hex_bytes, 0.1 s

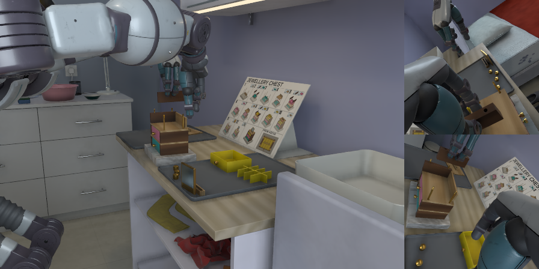R -25 168 1034, 1 100 5, 21 -5 98, 37, tips 21 18 153, 21 98 154, 8 55 92. L -120 150 1321, 1 100 -5, -42 5 90, 8, tips 21 -42 153, 34 -70 155, 9 -72 154. Base. Camera 388, 0 23 97, 100 0 0

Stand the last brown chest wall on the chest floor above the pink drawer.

800800800800800800B0280080080080080080080080080083F719812802809816FFF800800800800800800800800800800800800
